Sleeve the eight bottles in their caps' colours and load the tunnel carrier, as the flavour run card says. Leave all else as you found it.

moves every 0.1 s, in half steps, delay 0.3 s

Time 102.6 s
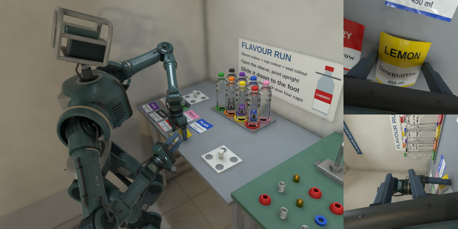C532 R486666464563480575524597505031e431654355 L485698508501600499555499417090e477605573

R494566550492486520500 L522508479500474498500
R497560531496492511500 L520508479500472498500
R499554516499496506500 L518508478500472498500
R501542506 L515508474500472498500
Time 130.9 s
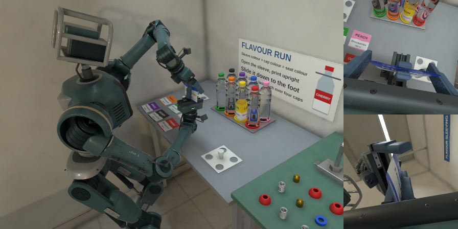C532 R507614493510401507586512550004e466667424 L509624496546585527551500414110e472573555

hold
L500500500500500498500
hold
hold
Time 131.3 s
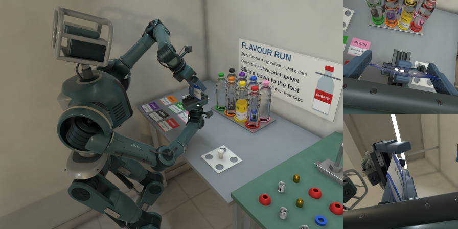C532 R508613495500400500587500549011e468664431 L512623498550582528549500413110e472573556

L500500498
L499500494500502500500
L496498493
L497498495500504500500
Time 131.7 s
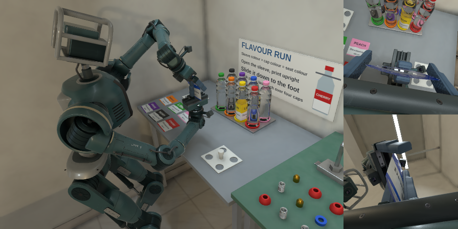C532 R508613494500400500587500549011e468664431 L512623498551582528549500413110e472573556

L499498496
hold
hold
R500500500500500500514 L500500500500500500492
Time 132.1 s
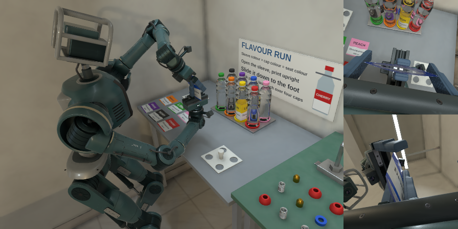C532 R508613494500400500587500549011e468664431 L511622497551582527547500412110e472572556

hold
hold
hold
hold
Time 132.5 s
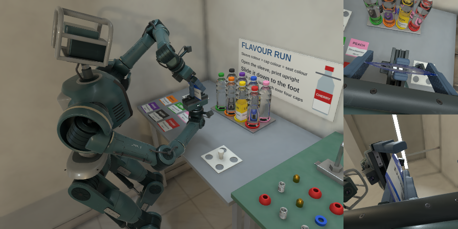C532 R508613494500400500587500549021e468664431 L511622497551582527547500412102e472572556

hold
R500500500500500500527
hold
hold
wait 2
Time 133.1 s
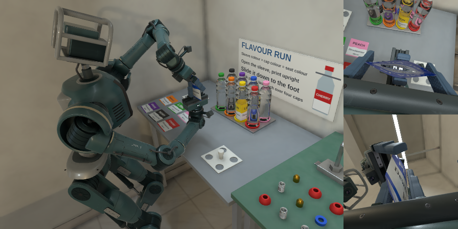C532 R508613494500400500587500549035e468664431 L511622497551582527547500412102e472572556

hold
L500500500500500500496
hold
R502502500
R502504500
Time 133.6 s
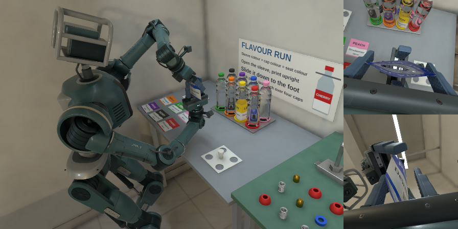C532 R508613494500400500587500549052e468664431 L511622497551582527547500412102e472572556

R500504500
R498506500
R500506500
hold
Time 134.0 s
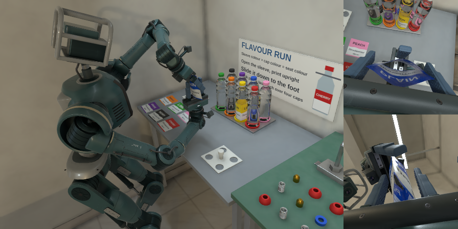C532 R508614494500400500587500549052e468664431 L511622497551582527547500412098e472572556

hold
hold
R500502500 L500494500
R500506500500500500518 L500488500
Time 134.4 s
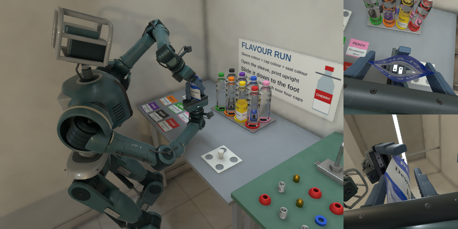C532 R508615494500400500587500549052e468664431 L511622497551582527547500412098e472572556

R500510500 L500476500
R500512500 L500466500
R500514500 L500458500
R498514500 L500452500
R500516500 L500450500e476470495
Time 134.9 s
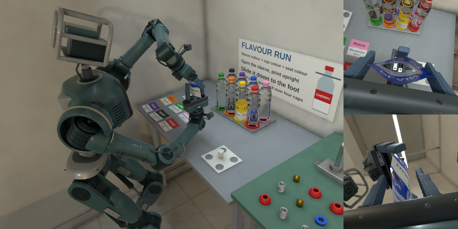C532 R508616494500400500587500549067e468664431 L511619497551582527547500412098e470571556

R501516496498500502500 L500450502e468462495
R497518476497502507500 L505456505500502500500e476474501
R496518454497504513480 L515468511500506500500e490492510
R495516429494508520500 L531482522500510500500e497506523
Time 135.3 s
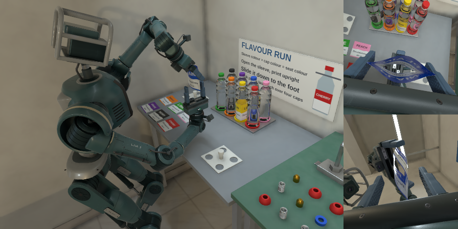C532 R509620494500400500587500549070e467665431 L511608497551582527547500411098e466565555

R493510409491510524500 L544496532500514500500
R490500398491510526500 L552510540500520500500
R491490393491510526500 L561518544500524500500
R490482396489510527500 L563522548500524500500
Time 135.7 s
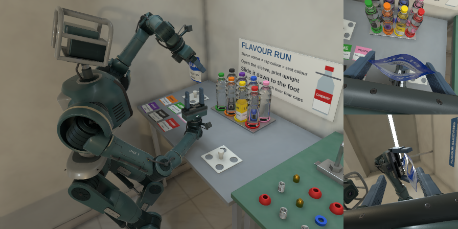C532 R508623482512401504589513545052e461672412 L516602501553582524541500409098e464565559

R490474396489510527500 L564522550500524500500
R490470398491510526500 L563520548500524500500
R490470398491510526500 L563520548500524500500
R490472398491510526500e437448397 L563522546500524500500
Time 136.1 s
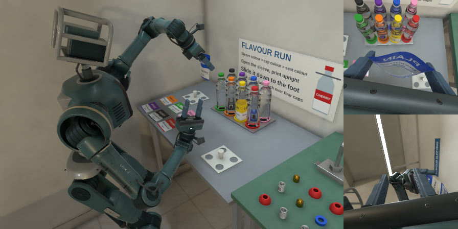C532 R506621459534406510587535536050e449672385 L529606511556582514525500403098e465574570

R490474396491510526500e433430400 L563522548500524500500
R491482393491510526500e426416405 L563520548498524500500
R490488396491510526500e424398412 L562520548498524500500
R490498398491510526500e424382424 L562520548500524500500
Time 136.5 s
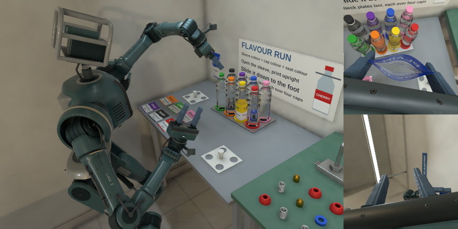C532 R504614437553416514580555526050e434661361 L543611521557582504507500400098e466582577

R492506408493510524500e434376443 L561520546500524498500
R495510428496508517500e454400465 L563522548500524500500
R496510452496506511500 L561522546500524500500
R498506474 L556520541500522500500
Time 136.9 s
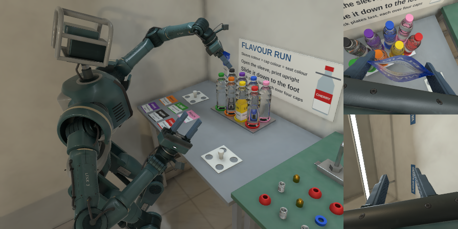C532 R502613414570430515568572516050e418636344 L557615532557582493489499401098e467588579

L544514533500518498500
L532510524502514498500
L522506516502508500500
L510504506500504500500
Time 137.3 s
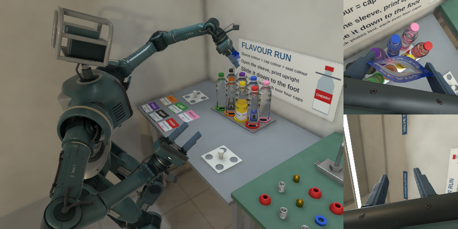C532 R501614405575436515563577512050e414626342 L569620542554582483472499404098e472594576

L502500502
R500500500
hold
L500500500
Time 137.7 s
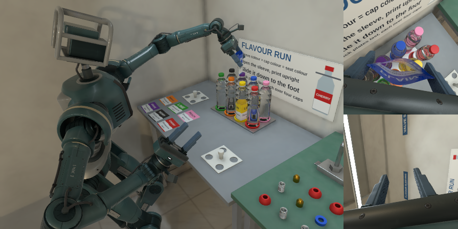C532 R501614405575436514563576512050e414627342 L573621545554582481467499406098e473595575

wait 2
L497500505 B500500498
L494500511500498500500 B501500495
L490500519500496500500 B502501492
L485500524500496500500 B502502490
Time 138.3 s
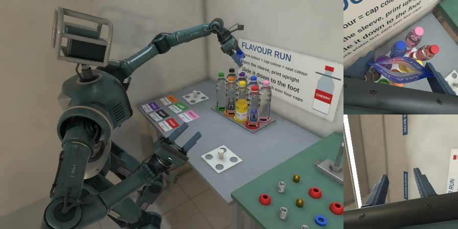C532 R501614405575435514563576512050e414627342 L573621545554582481467499406098e473595575

L482500530500494500500 B502502487
L479498535500494500500 B503502485
L476500540500494500500 B504503482
L473502545500492502500 B504503480
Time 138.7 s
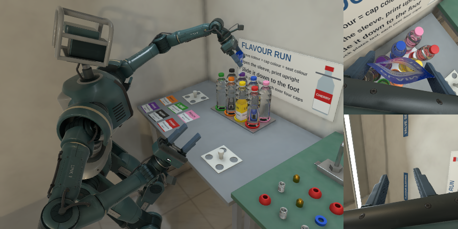C532 R500614403575435513564576510050e411627342 L573621546554582481467499406098e474595578

L472502549500490502500 B504503479
L469500548500490500500 B504503479
L469500548500492500500 B504503478
L468500552500492500500e463502539 B504503478
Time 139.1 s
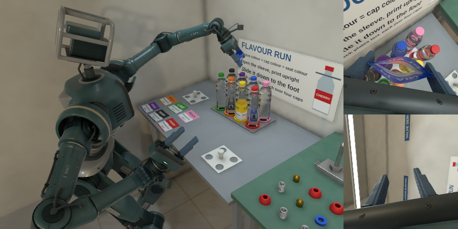C532 R498614399576435508564576507050e404627343 L573621546554582481467499406098e476596582

L470500549500490500500e463502537 B504503478
L471498547500490500500e466506534 B504503478
L473500545500492502500e471506529 B504503479
L474500540500494502500 B504503481
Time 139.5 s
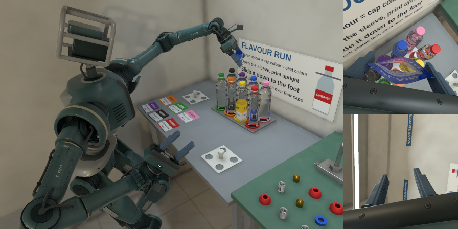C532 R494614393576436503564576502050e397627344 L573621547554582481467500405098e477597587

L475502536500494500500 B503502483
L480500533500494500500 B503502486
L483498526500494500500 B502502488
L488500521500496500500 B502501491
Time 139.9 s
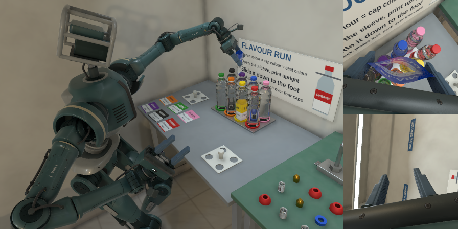C532 R490614389576435498564576498050e391627345 L573621546554582481467499406098e480598589

L491500514 B501501493
L495500507
L498500502
hold
